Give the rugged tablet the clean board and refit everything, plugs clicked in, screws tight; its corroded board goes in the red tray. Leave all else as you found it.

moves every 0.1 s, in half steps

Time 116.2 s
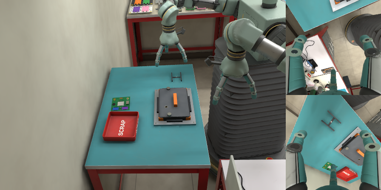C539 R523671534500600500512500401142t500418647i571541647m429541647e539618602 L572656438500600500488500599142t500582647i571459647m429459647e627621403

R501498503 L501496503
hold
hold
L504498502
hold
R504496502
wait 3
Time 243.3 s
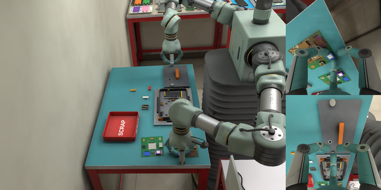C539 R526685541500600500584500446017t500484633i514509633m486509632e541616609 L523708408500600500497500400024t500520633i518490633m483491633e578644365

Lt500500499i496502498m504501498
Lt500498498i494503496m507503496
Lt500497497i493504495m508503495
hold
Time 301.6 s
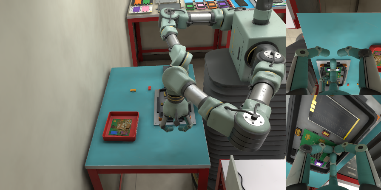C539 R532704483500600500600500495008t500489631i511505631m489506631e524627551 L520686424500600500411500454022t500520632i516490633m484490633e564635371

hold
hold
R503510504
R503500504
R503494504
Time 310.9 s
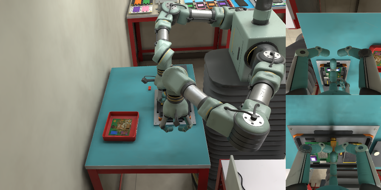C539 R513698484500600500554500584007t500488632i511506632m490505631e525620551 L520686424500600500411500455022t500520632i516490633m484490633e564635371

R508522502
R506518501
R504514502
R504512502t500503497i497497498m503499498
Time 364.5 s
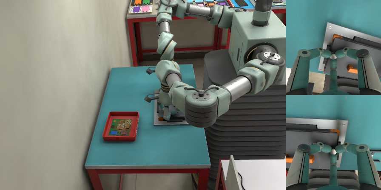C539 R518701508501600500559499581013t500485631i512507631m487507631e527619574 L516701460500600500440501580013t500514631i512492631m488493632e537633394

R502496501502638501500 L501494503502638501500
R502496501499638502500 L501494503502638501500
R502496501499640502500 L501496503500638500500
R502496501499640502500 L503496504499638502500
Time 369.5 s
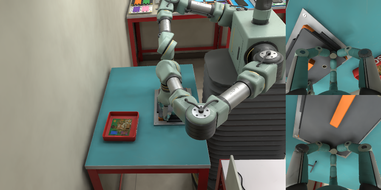C539 R518701508500600500400500498022t500481632i516509632m483510632e528612571 L516700460500600500473500404022t500519632i516491632m483491633e537646393

R502496501500362500500 L502498501501362498500
R502496501500362500500 L502498501501362498500
R502498501500386500500 L502496501500386500500
R504498502500428500500 L504498502500430500500
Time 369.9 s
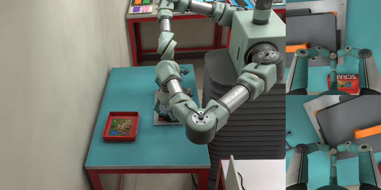C539 R518701508500600500427500431022t500481632i516509632m483510632e528610570 L516701459500600500546500411022t500519632i516491632m483491633e538653394

hold
hold
L501496503
hold
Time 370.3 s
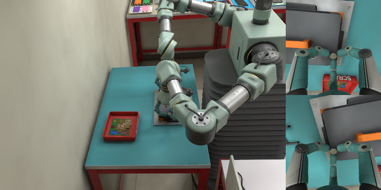C539 R518701508500600500433500425022t500481632i516509632m483510632e528610570 L516701460500600500552500415022t500519632i516491632m483491633e538654394

Rt500504500i497498500m504498500 Lt500496500i497502500m504502500
Rt500505500i496498500 Lt500495500i496502500
R502498501500502500500i496498500m504498500 Li496502500m505502500
R502498501500508500500t500499500i499500500m501500500 L502498501500508500500t500501500i499500500m501500499
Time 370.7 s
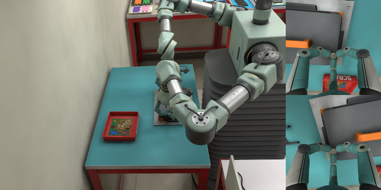C539 R518701508500600500433500426016t500485633i514508633m486508633e528610570 L516701460500600500552500415015t500516633i514492633m487492633e538654394

R502498501500518500500t500502498i496498497m505497497 L502498501500518500500t500498498i496502497m504502497
R502498501500538500500t500506495i491495493m510495492 L502498501500538500500t500495496i492505494m508505494
R501498503500560500500t500508494i488494491m512493490 L502498501499560502500t500493496i490506493m509506493
R502496501500590500500t500507496m511494492 L502496501499590502500i491506493
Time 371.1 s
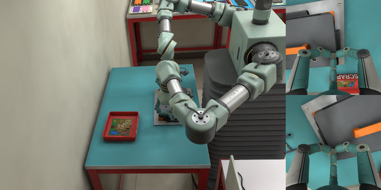C539 R518701508500600500417500445013t500486631i513506631m488508631e528610570 L516701460500600500529500404013t500515631i513493632m488493631e538652394

R504496502500616500500i489495493 L504496502499614502500t500496498i494504495m506503496
R504496502500630500500m509493493 L504496502500630500500t500495497i492505494m507504495
R503496504500636500500 L502496501500636500500t500494496i491506493m508505494
R503496504499638502500 L502496501500638500500t500493496i490506493m509505493
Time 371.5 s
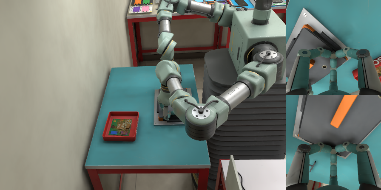C539 R518701508501600500401501516013t500486631i513506631m488508631e528612571 L516701460500600500456500410013t500515631i512493631m488493631e537647393

R501496503499638502500 L502496501499638502500
R501496503500638500500 L502496501499638502500
R501496503500638500500 L502496501500638500500i490507492
R503496504500640500500 L502496501500638500500
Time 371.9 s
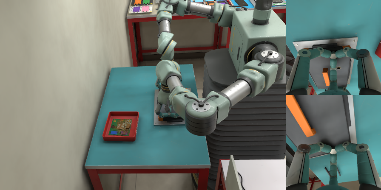C539 R518701508500600500444500583013t500486631i513506631m488507631e527615572 L516701460500600500404500471013t500515631i512493631m488493631e537641393

R504496502500640500500i488497493 L502496501500638500500
R504496502500638500500 L502496501499638502500
R504496502500638500500e497512501 L502496501499638502500
R503496504500638500500 L502496501500638500500
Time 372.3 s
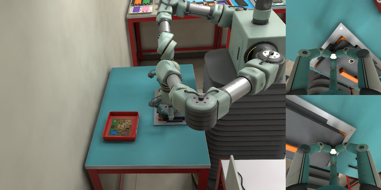C539 R518701508500600500522500597013t500486631i513506631m488507632e527617573 L516701460500600500413500549012t500515631i512493631m488493631e537636393

R501496503500638500500 L502496501500638500500
R501496503500638500500 L501496503500638500500
R501496503500638500500 L501496503500638500500
R502496501500640500500 L501496503500640500500
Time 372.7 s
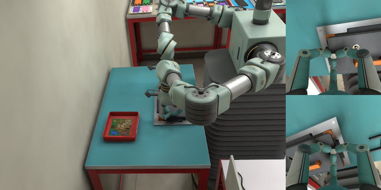C539 R518701508500600500586500551013t500486631i513507631m487507632e526620574 L516701460500600500476500597013t500515631i512493631m488493631e537631394

R502496501500640500500 L501496503500640500500
R502496501500638500500 L501496503502638501500e500470504
R504496502500638500500 L503496504502638501500
R502496501500638500500 L503496504500638500500
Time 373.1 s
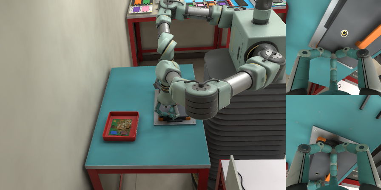C539 R518701508500600500596500472012t500486631i513506632m488508632e526624576 L516701460500600500554500584013t500515631i512492631m487494631e537626394

R504496502500638500500 L504496502499640502500i491508492m510505493
R502496501500638500500 L504496502500638500500
R502496501500638500500 L504496502500638500500i493510493m512503493
R502496501500640500500 L504496502500638500500t500496498i497509496m508500496
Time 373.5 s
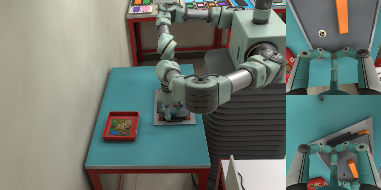C539 R518701508500600500546500411013t500486631i514505632m489509632e525629577 L516701460500600500598500518013t500514631i511491631m486496632e537622396

R501496503500632500500i487498492m508491493 L504496502500632500500m509499496
R501496503500594500500 L504496502500594500500t500495497i496510495m511499495
R502496501500550500500i486500491m506488492 L504498502500550500500i494510493m512500493
Lt500494496i493511492m513501492
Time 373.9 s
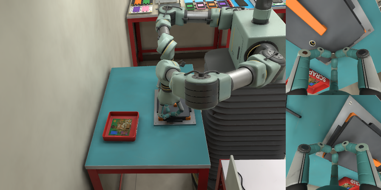C539 R518701508500600500497500400013t500486631i514504631m490511632e525633577 L516700460500600500595500468013t500514631i512493631m486495632e537619396

Ri486502492m506486492
L502498501
Lm514500493
hold
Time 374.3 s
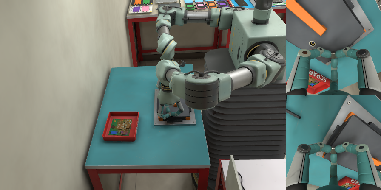C539 R518700508500600500496500400012t500486632i512507631m488508632e525633577 L516700460500600500595500467013t500514631i512493631m486495632e537619396

Rt500504498i494499497m504495497 Lt500497498i496505497m507501497
Rt500500499i500499500m501501500 Lt500500499i499500500m500501500
R501498503500496500500t500498500i502500500m499502500 L502498501500496500500t500502500i501499500m499499500
R503500504500490500500t500497500i503501500m498502500 L502498501500490500500t500503500i502499500m497498500
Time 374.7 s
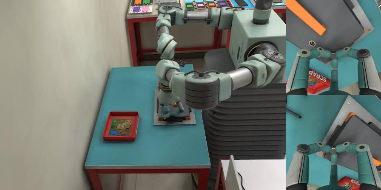C539 R518700508500600500497500400015t500484632i513507631m487510632e525633577 L516700460500600500595500468015t500516631i513492631m485495632e537619396

R504500502500474500500t500497500m497501500 L501498503500474500500t500503500i502499500
R504498502500452500500i502501500 L501498503499452502500i502499500
R502498501500424500500 L501498503499424502500
R502496501499398502500i501501500m499500500 L504498502500398500500t500501500m499498500
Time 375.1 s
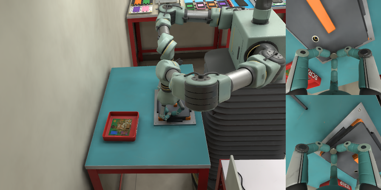C539 R518701508500600500528500404020t500482632i515508631m485511632e525631577 L515701460500600500600500499020t500518631i515491631m483494632e537621396

R502498501500378500500t500499501i501501501m499500500 L504498502500378500500t500501501i501499501m500498500
R502498501500370500500i501501501m499499500 L502496501500370500500i501499501m500498500
R502498501500366500500i501501501m499499500 L502498501500366500500t500501501m500498500e498518499
R501498503500364500500 L502496501500364500500i501500501
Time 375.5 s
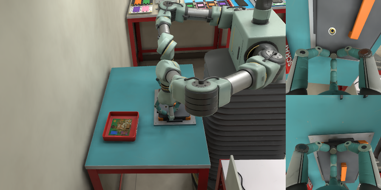C539 R518701508500600500581500441022t500481633i516509632m484510632e525627576 L516701460500600500579500561022t500519632i516490632m483491632e537624395

R503496504500364500500m499500500 L502498501500364500500m500499501
R504496502500364500500 L503496504500364500500
R502496501498388499500 L504498502500388500500
R502498501498430499500 L504498502500430500500
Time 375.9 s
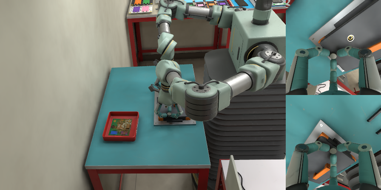C539 R518701508500600500598500521022t500481633i517509632m483510632e526622575 L516701460500600500508500600023t500519632i516490633m483490633e537628394

hold
hold
hold
hold
Rt500505500i497498500m503498500 Lt500496501i496502500m504502500
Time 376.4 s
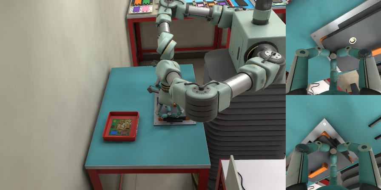C539 R518701508501600500596499528022t500481633i517509632m483510632e526622575 L516701460500600500501500600022t500519632i516490633m483490633e537629394

R504498502499502502500i496498500m504498500 L502496501500502500500t500495501i496503500m505503500
R504498502500508500500t500505500i496498500m504498500 L501496503500508500500i495503500
R504498502500518500500t500500499i498499500m502499500 L501496503500518500500t500500499i499501499m501500499
R504498502500540500500t500503497i496498497m504498497 L501498503500538500500t500497497i495503496m505503496
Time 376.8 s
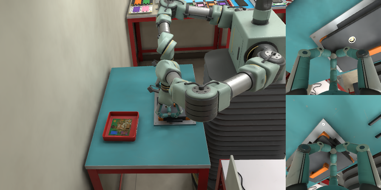C539 R518701508500600500598500522016t500484633i514507633m486508633e526622575 L516701460500600500507500600016t500516633i513492633m486492633e537628394

R504498502500562500500t500507495i491495493m508495493 L502498501500562500500t500494495i491506492m510505492
R502498501500590500500t500509494i488494491m511493491 L502496501499590502500t500492495i488507491m513506491
R502496501500612500500m510493493 L504496502499614502500i490507492m512505492
R501496503502628501500m508492494 L503496504499628502500i491508492
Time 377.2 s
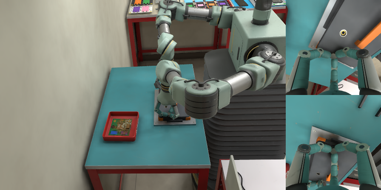C539 R518701508501600500595499469013t500486631i514504632m490510631e526625576 L515701460500600500557500582013t500514631i510490632m486496632e537626395

R501496503502634501500i487497492 L504496502500634500500i492510492m513503492
R501496503500636500500t500507496i486499492m506488493 L504496502500636500500m514501492
R502496501499636502500i486500492 L501496503500636500500i493514492
R502498501499636502500e498524504 L503496504500636500500
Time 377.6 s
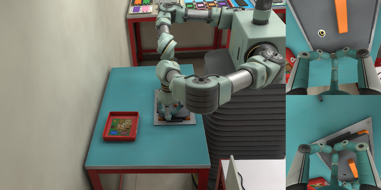C539 R518700508500600500544500410013t500487631i515501631m489511631e525629577 L516701459500600500599500517013t500514631i508486632m486497631e537622395

R502498501500630500500i484503492m506487492 L503496504500630500500i496518492m514498493
R502498501500592500500 L502496505500594500500
R503498499500550500500t500505497i483507491m506487492 L504496506i498521491m514495493
hold
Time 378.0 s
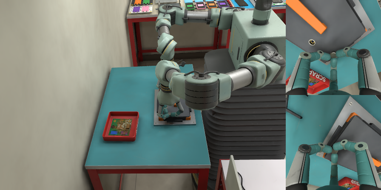C539 R518701508500600500496500400012t500488630i515499631m488509631e525632577 L515701459500600500595500468012t500516632i505487631m490494631e537619396

Ri482509492m507486492 Li500520491m510499494
hold
Lt500491495m507501496
Rt500502499i493501496m505494496 Lt500495498i500510496m504501498
R501500498t500500499i501500500m501500500 L504498505t500499500i500499500m500501500
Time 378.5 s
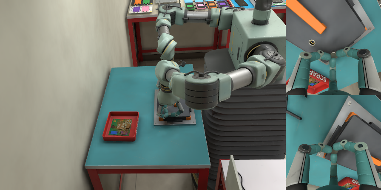C539 R518701508500600500495500400012t500488630i515499631m488509631e525632577 L515701459500600500594500467012t500516632i506487631m491493630e537619396

Rt500499500i502501500m499501500 Lt500502500i501499500m499500500
R501498498t500497500i503502500m497502500 L504496505t500503500i503499500m498499500
R503494499t500496500i503503500m496502500 L503494504t500504500i504498500m497498500
R503490499t500491502i507508501m492504501 L504490502t500508500i511497500m492496500
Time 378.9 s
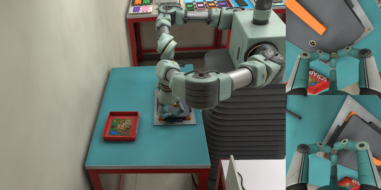C539 R518700508500600500495500400018t500484630i518500631m486510631e525632577 L516700460500600500594500467017t500519632i508486631m488492631e537619397

R502484501t500482502i512513502m486507503 L502484501t500513502i519495502m482491502
R504476502t500483507i514515508m483508509 L504476502t500514506i522494508m481490508
R504454505t500487507i510512508m488506507 L503454499t500511506i516496508m486493508
R507424508 L505426496i509499505
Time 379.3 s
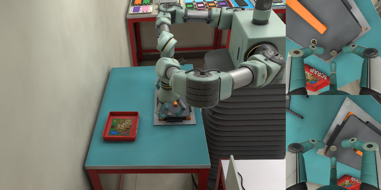C539 R518697508500600500495500400054t500466637i531515638m469518639e525630577 L516697460500600500594500467054t500535637i529480638m470482637e538617396

R521396524i502504502m498501501 L513398475
R544382550 L527382447
R566382577 L541380415
R582390595 L552388394e611464419
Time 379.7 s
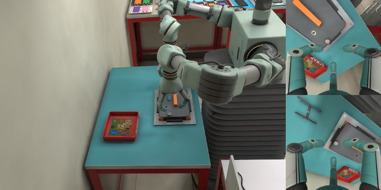C539 R524679515500600500495500400058t500464639i533519640m468519640e529618585 L519679452500600500594500467058t500537639i532481639m467481639e549608389

R580408595t500499500 L551408396e608478425
R568430582 L544428410t500501501
R547454558 L529452439i501500500
R526476533 L515474467
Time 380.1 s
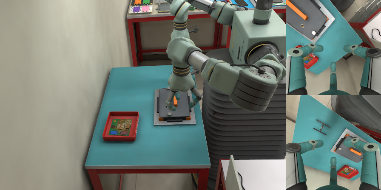C539 R536665529499600500495500400059t500463639i533519640m468519640e537610599 L526665436500600501594501467059t500538639i532481639m467481639e566606377

hold
hold
L502498501
hold
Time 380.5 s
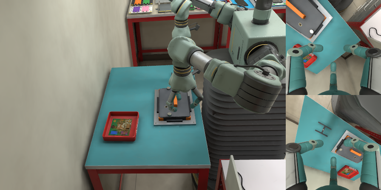C539 R537664530500600500495500400059t500463639i533519640m468519640e538609600 L527664434500600500594500467060t500538640i533481639m467481639e567606376

hold
hold
hold
R502498501
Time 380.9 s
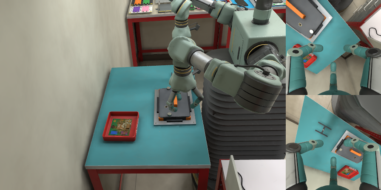C539 R537664530500600500495500400059t500463639i533519640m468519640e538609600 L527664434500600500594500467060t500538640i533481639m467481639e567606376

hold
hold
hold
hold
